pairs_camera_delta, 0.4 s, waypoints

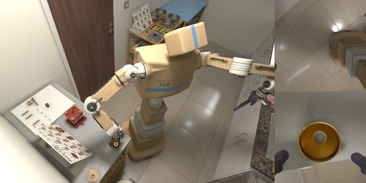R -164 396 1213, -11 60 80, 75 -48 46, 93, tips 0 -55 146, 0 54 147. L 718 101 1027, -10 60 79, -94 21 -28, 126, tips 0 75 146, 0 -74 147. Base. Camera 1305, 10 -60 -79

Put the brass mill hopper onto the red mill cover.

R: position x=-5 y=+1 z=+8 rotation rx=-0.4 ry=+0.2 rz=+0.1 grip=+1 thumb thumb_x=+0 thumb_y=+0 thumb_z=+0 index index_x=+0 index_y=+0 index_z=+0 | L: position x=+1 y=+0 z=+0 rotation rx=-0.1 ry=+0.0 rz=+0.0 | base forward=+0 left=+0 turn_left=+0.0
